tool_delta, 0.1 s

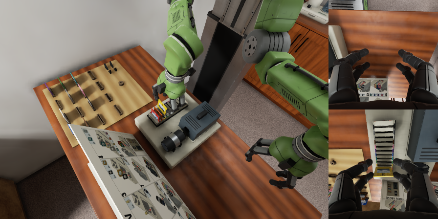R 47 484 350, -7 99 8, 62 11 -77, 46, tips 19 -31 146, 18 31 146, -18 31 146, -18 -32 147. L 339 472 123, 0 100 1, 62 0 -78, 67, tips 18 41 146, 18 -41 146, -18 -41 146, -18 41 146. Base. Camera 623, 7 83 55, 100 -8 0

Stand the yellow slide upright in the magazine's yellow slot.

R499501504500501500501t500500500i500500500m500497499r500504500 L500500500500500500501t500500500i500499500m500499500r500500500 B500500500
